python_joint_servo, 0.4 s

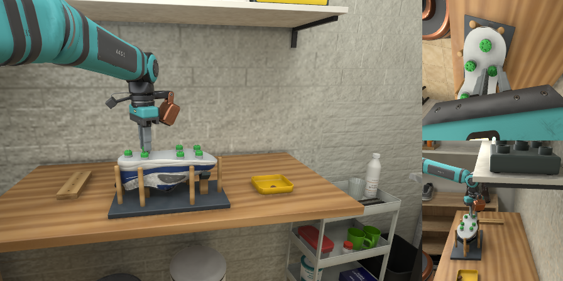R joints 1 0 99 0 81 49, 652 -9 170, 0 0 -100, 76 65 0, 20. Camera -71 -269 398, 96 8 -27, 9 -100 1
arm.servo_j([0.015, -0.009, 1.733, -0.002, 1.416, 0.853])
arm.gripper.move(0.020)

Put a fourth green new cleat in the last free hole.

arm.servo_j([0.016, -0.008, 1.737, 0.000, 1.414, 1.874])
arm.gripper.move(0.000)
